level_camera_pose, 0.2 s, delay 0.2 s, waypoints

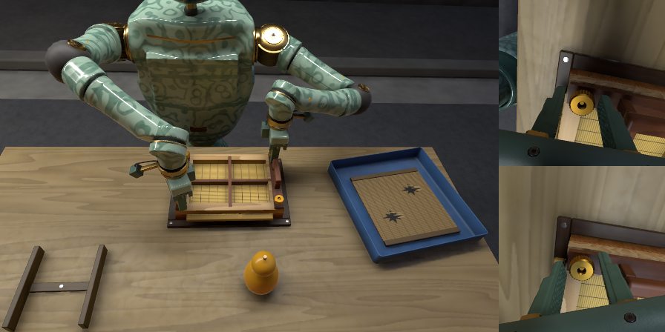R -144 720 493, 0 100 -1, -42 1 91, 38. L 111 721 672, -1 100 0, 2 0 -100, 38. Base. Camera 800, 4 76 65, 100 -5 0
R464680373500600499458501591038 L528680418499600500502500400038 B500500500

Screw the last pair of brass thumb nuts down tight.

R464680373501600500405501532038 L527680418499600501574501432038
